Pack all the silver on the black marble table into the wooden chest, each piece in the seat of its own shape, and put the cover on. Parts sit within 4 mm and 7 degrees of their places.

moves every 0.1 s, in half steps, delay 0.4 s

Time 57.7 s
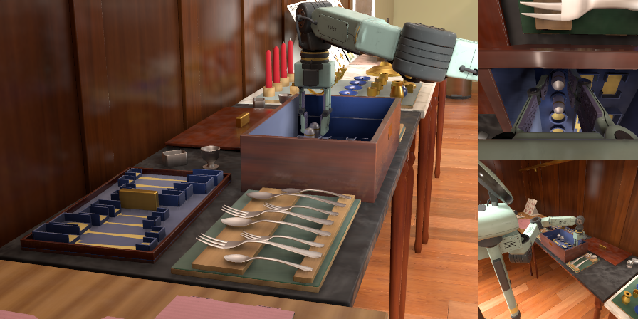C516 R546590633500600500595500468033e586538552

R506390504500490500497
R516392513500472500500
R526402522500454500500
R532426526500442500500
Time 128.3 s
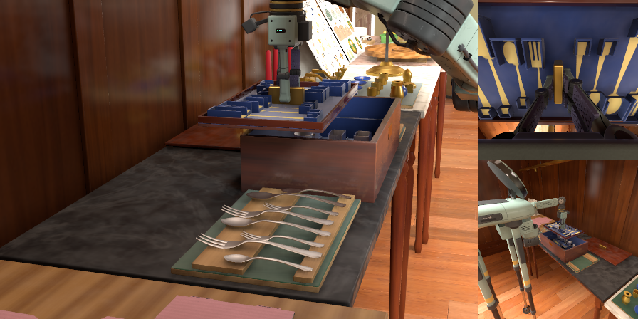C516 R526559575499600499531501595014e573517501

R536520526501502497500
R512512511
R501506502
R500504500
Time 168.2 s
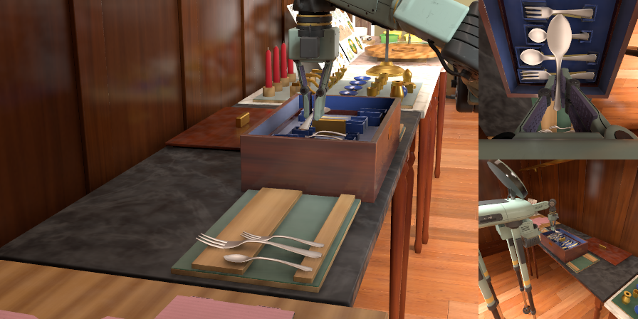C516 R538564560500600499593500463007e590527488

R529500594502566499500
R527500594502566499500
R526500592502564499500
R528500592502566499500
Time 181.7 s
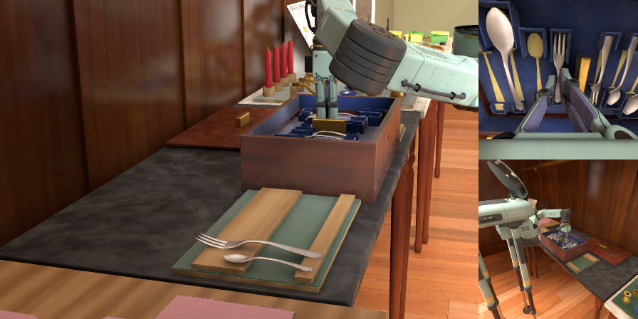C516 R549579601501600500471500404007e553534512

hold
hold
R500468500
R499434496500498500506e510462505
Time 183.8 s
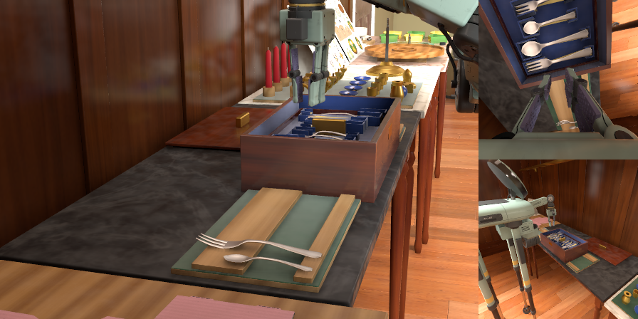C516 R533555550501600501583500445025e595522488

R472500408498434501500
R472500408498434501500
R469500407499432503500e497504499
R469504407499434503500
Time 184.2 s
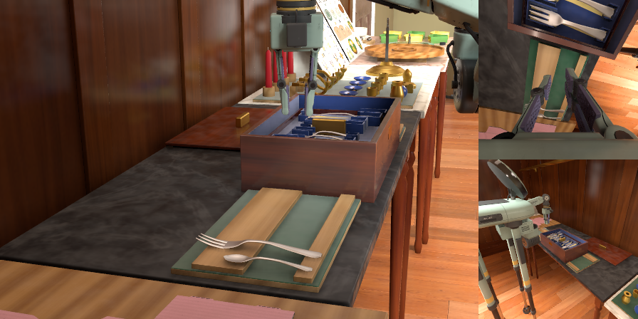C516 R526555526501600501600499499025e603521487

R470510409498434501500
R471524406498432501500
R471542411498436501500
R474570420498444501500
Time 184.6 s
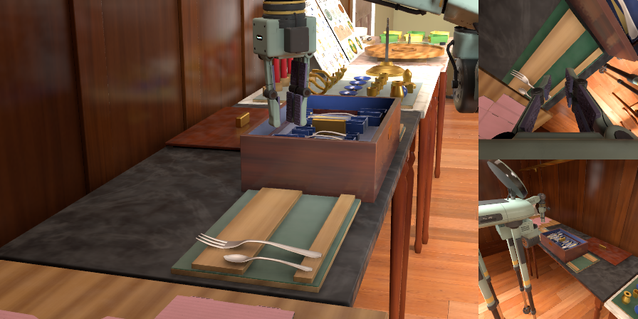C516 R521555508501600500591499542025e604521487

R477594436498454501500e493528492
R485604454498468501500
R491592478498484501500
R494560496499494503500
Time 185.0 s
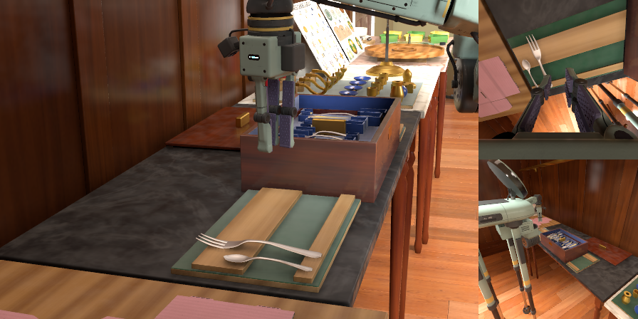C516 R514560485500600501553499585025e601522487

R498532501
R500510500
R501506502
hold
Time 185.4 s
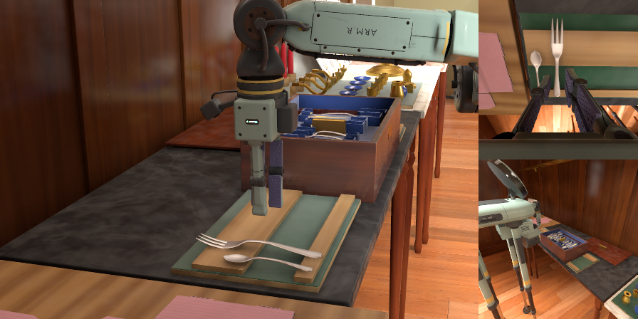C516 R511578475501600500531499595025e599529484

hold
hold
R500518500
R500536500
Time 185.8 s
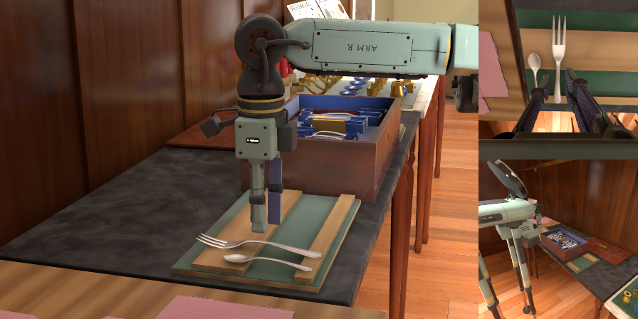C516 R511584475500600500530500595025e600531484

R499538498
R499526498
hold
R501504502
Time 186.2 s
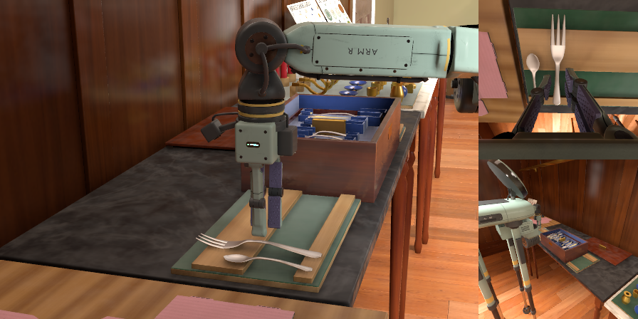C516 R511587475500600500530500595025e600532483

hold
R500500500500500500475
hold
hold
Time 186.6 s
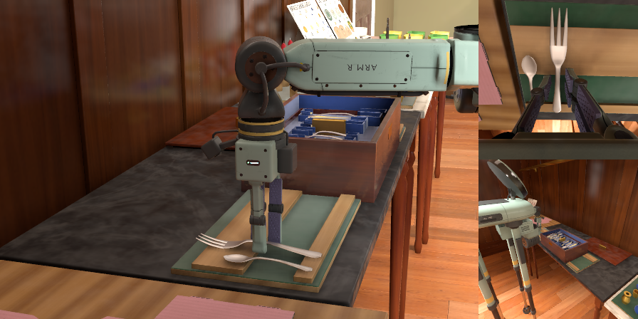C516 R511592475500600500530500595025e601535483

hold
hold
hold
hold
hold
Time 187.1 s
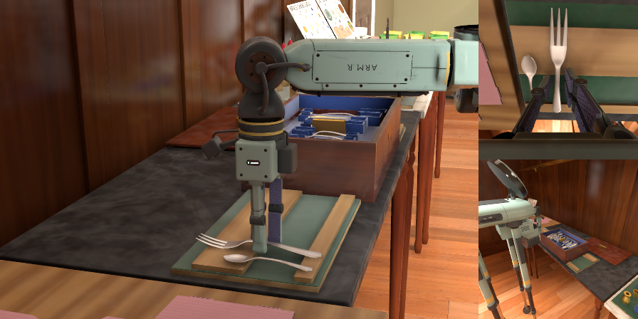C516 R511592475500600500530500595024e601535483

hold
hold
hold
hold
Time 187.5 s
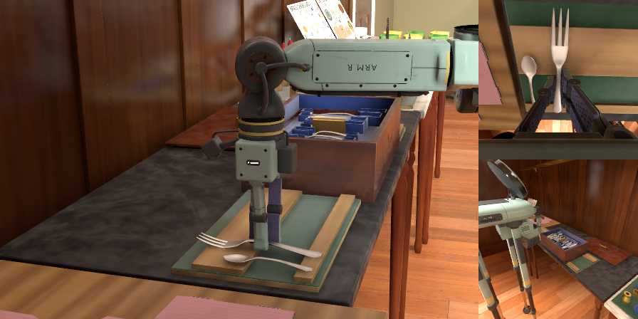C516 R511592475500600500530500595009e601535483

R500486500
R501466502
R503434509500506500500
R507412521500512500500
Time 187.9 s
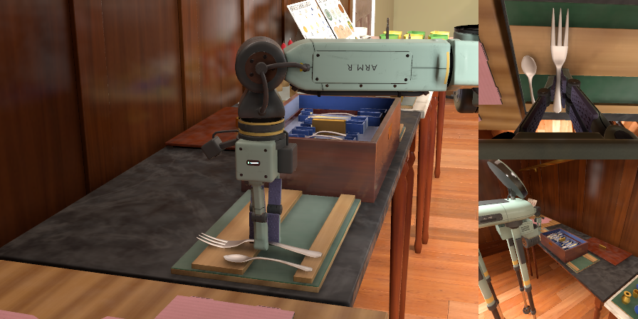C516 R511592475500600500530500595009e601535483

R515402546500526500500
R522410573499542498500
R529436596499556498500
R534464611502564499500
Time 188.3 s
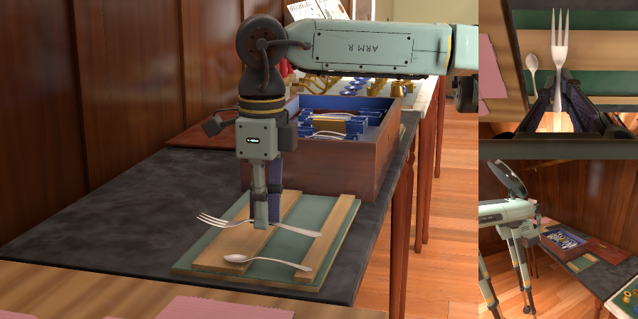C516 R511584476500600500532500595009e601531483

R538484616502566499500
R536496615501566497500
R537502618501568497500
R537502618503568497500
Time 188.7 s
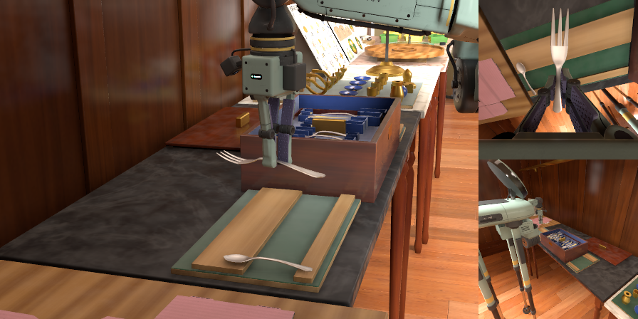C516 R516565493499600499563501578009e604523486

R536502616503566497500
R536502616502568499500
R536502616502568499500
R537500618502568499500
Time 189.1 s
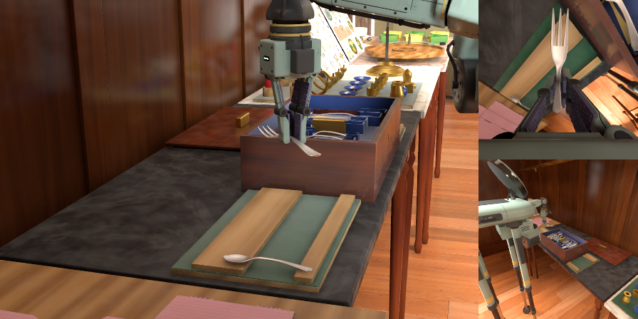C516 R524564518499600499592501539009e606522486

R538500620501568497500e440498518
R537502618501568497500e434494524
R537502618504568499500
R536500616504566499500
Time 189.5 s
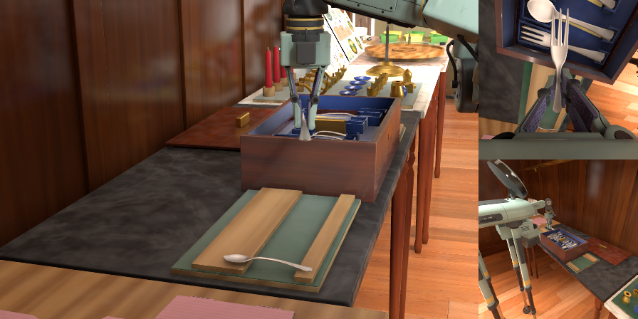C516 R531564540499600499600501496009e600524486

R537500618502568499500
R537502618502568499500
R538502620502568499500e407488575
R536500616502566499500e412486586
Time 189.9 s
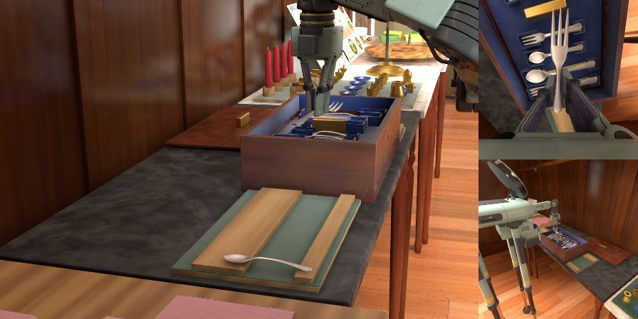C516 R539564565500600499585500448009e586523491

R536500616502566499500e416488595
R536500616502566499500
R537500618502568499500
R536506615502566499500
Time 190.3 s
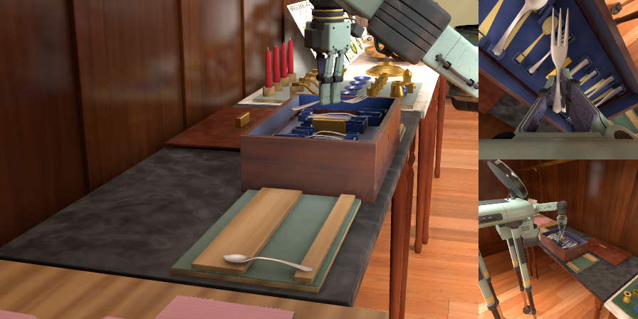C516 R548564591500600499549500413009e566521505

R528528590502552499500
R519546565502538499500
R510540537502520499500
R504524513502506499500
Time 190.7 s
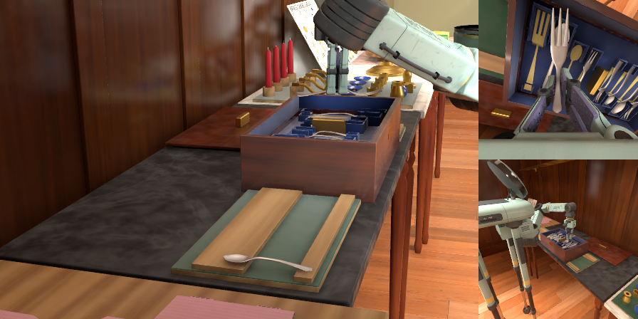C516 R557564619500600499494499400009e549519528

R500510500
R497506499
hold
hold
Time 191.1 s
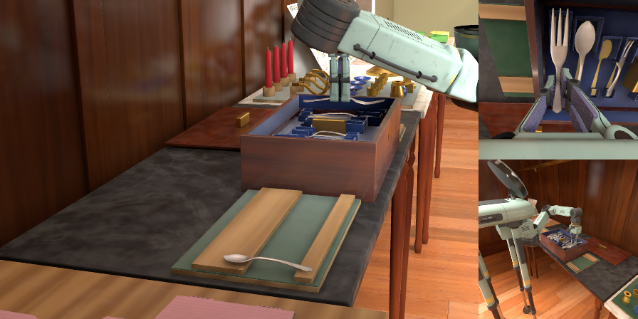C516 R560571631500600499471499404009e541522544

R500500500
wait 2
R500506500
R502512499
R502516499
R500516500
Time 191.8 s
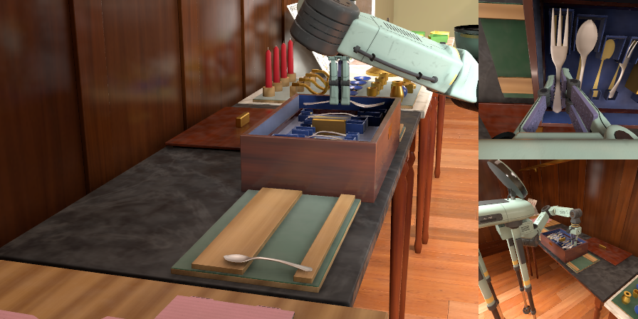C516 R560573631500600500471500404009e540523544

R500516500e501500496
R500514500
R499508498
hold
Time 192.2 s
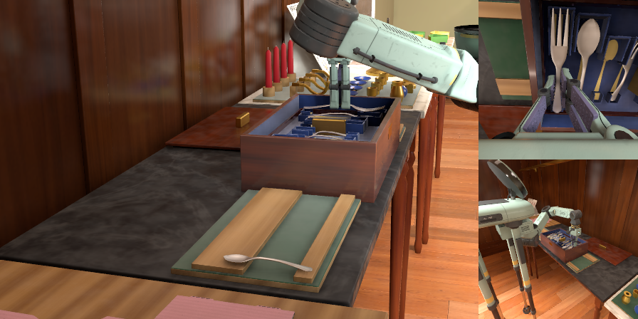C516 R561575631500600500471500404009e540524544

R500500500
hold
R500500500500500500510
R500500500
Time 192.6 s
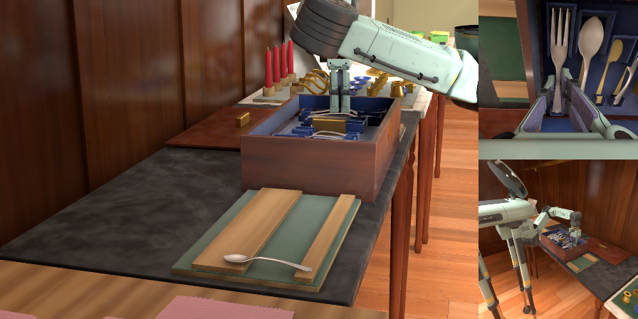C516 R560578631500600500471500404009e540524543

hold
hold
hold
hold
R499470498
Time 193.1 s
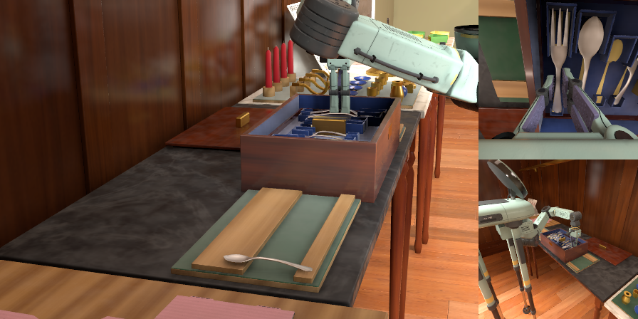C516 R560578631500600500471500404013e540524543

R496442489500494500506
R487440454500474500500
R476456415500454500500
R470476390500442500500
R469492382500436500500
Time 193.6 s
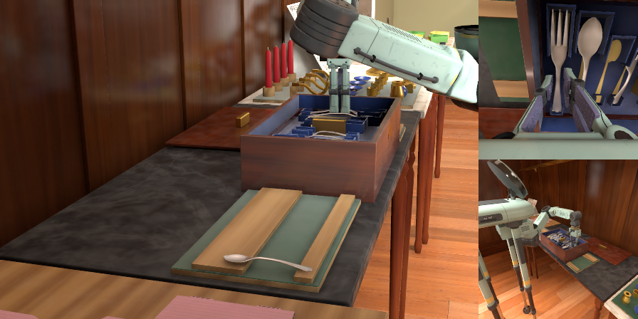C516 R560575631500600500471500404019e540523543

R469500380498434501500e584506384
R467500380497434499500e590506397
R466500377497432499500e596512403
R466500377497434499500e597514417
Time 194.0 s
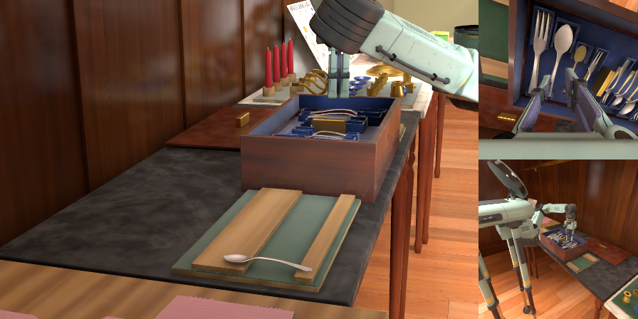C516 R557566618500600501495501400025e549520526

R469500380498436501500e601512429
R469500380498434501500
R466502377498432501500
R466502378497434499500
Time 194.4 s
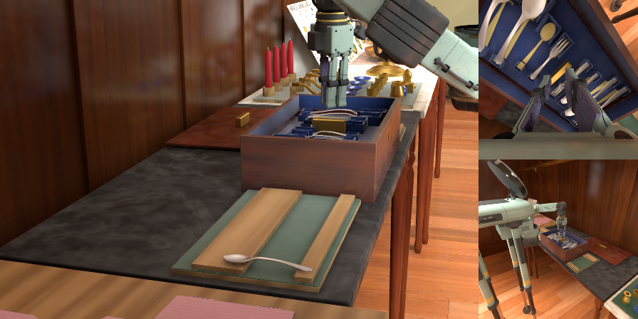C516 R550565592500600501543501410025e568523502

R467500380497434499500
R466500378498432501500e570496483
R466500378498434501500e563494488
R467500380498436501500e550494492
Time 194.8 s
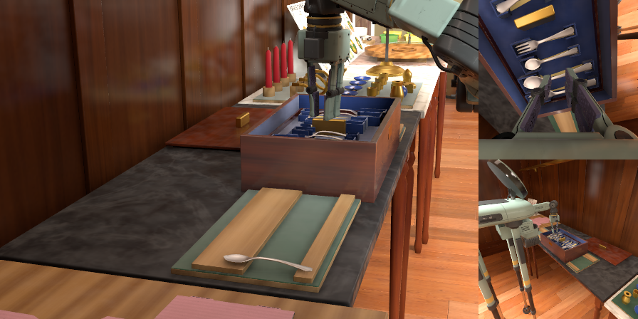C516 R542565562500600501584500446025e590526489

R466500378498434501500
R466500377498432501500
R467500380498436501500
R464500379498434501500
